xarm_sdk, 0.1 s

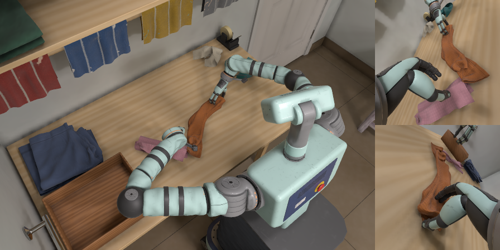R 578 -161 814, -1 4 -100, -11 99 4, 55, tips 13 5 105, 18 71 105, 4 73 105. L 444 171 907, 0 0 -100, -74 67 0, 37, tips 13 -14 104, 18 -64 105, 3 -64 105. Base. Camera -114 575 2052, 44 -35 -83, -60 -80 2
right.set_servo_cartesian([578.3, -160.8, 814.1, 177.5, -0.1, -173.9])
right.set_gripper_position(577)
right.move_thumb(13.1, 4.6, 104.7)
right.move_index(17.6, 71.2, 105.1)
right.move_middle(3.5, 72.7, 104.9)
left.set_servo_cartesian([444.5, 170.7, 906.6, -180.0, 0.0, -131.9])
left.set_gripper_position(387)
left.move_thumb(13.1, -14.3, 104.5)
left.move_index(17.5, -63.6, 105.3)
left.move_middle(3.3, -63.7, 105.1)
base.move(0.0, 0.0, 0.0)

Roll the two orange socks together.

right.set_servo_cartesian([578.2, -158.0, 812.1, 177.4, 0.1, -173.9])
right.set_gripper_position(489)
right.move_thumb(12.7, 7.9, 104.7)
right.move_index(17.6, 66.2, 105.1)
right.move_middle(3.5, 67.6, 104.9)
left.set_servo_cartesian([444.6, 170.7, 906.4, -180.0, 0.1, -131.9])
left.move_thumb(13.2, -14.3, 104.5)
left.move_index(17.5, -63.7, 105.3)
left.move_middle(3.1, -63.9, 104.8)
